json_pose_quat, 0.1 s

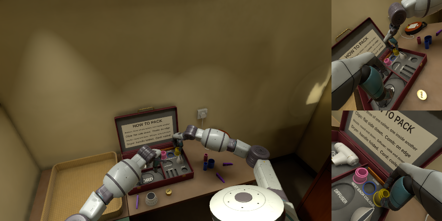R 937 -11 105, 0 3 -100, 95 31 1, 33, tips 21 29 154, 30 81 154, 6 84 155. L 702 208 226, 0 0 -100, -91 41 0, 47, tips 21 -24 154, 30 -91 155, 6 -92 154. Base. Camera -149 355 1249, 80 -21 -57, -27 -96 -3
{"right": {"position": [0.937, -0.011, 0.105], "rotation": [0.011, -0.588, -0.809, -0.012], "gripper": 0.033, "thumb": [0.021, 0.029, 0.154], "index": [0.030, 0.081, 0.154], "middle": [0.006, 0.084, 0.155]}, "left": {"position": [0.702, 0.208, 0.226], "rotation": [0.001, -0.541, 0.841, 0.002], "gripper": 0.047, "thumb": [0.021, -0.024, 0.154], "index": [0.030, -0.091, 0.155], "middle": [0.006, -0.092, 0.154]}, "base": [0.000, 0.000, 0.000]}

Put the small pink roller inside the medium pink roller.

{"right": {"gripper": 0.038, "thumb": [0.021, 0.029, 0.153], "index": [0.030, 0.087, 0.154], "middle": [0.006, 0.088, 0.155]}, "left": {"middle": [0.006, -0.093, 0.154]}}
